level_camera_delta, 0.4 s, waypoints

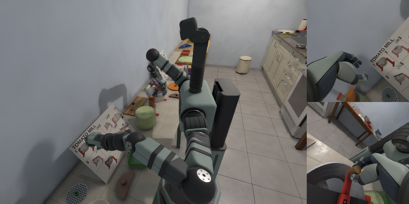R 47 658 1146, 4 100 2, 80 -2 -61, 14, tips 12 25 104, 20 52 105, 5 52 104, -9 36 47. L -293 528 439, -48 86 17, 81 51 -31, 30, tips 13 -18 105, 20 -61 105, 5 -61 105, -8 -34 55. Base. Camera 1629, -3 57 82, 100 5 0

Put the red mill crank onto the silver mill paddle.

R501502499500499500486t501508498i498492498m500497499r500500500 L500500500500501500499t500500500i500500500m498500500r500500500 B500500500
